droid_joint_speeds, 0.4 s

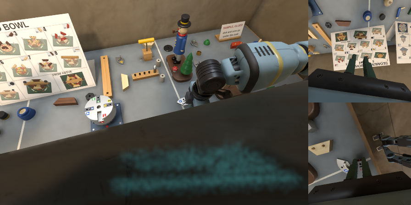R joints 96 57 -108 131 70 -75 0, 319 -237 36, 0 0 -100, -98 22 0, 13. L joints 147 77 -118 122 82 -72 25, 467 380 315, 58 -1 -82, 30 94 19, 21. Torso joints 493. Base. Head -15 60. Camera 111 -17 540, 48 -13 -87, -26 -97 0

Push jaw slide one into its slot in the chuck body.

[0.17, -0.44, 0.24, 0.09, 0.32, -0.25, 1.02, 1.00, 0.00, 0.00, 0.00, -0.01, 0.00, 0.00, 0.00, 0.81, 0.000, 0.000, 0.000, 0.000, 0.00, 0.00]
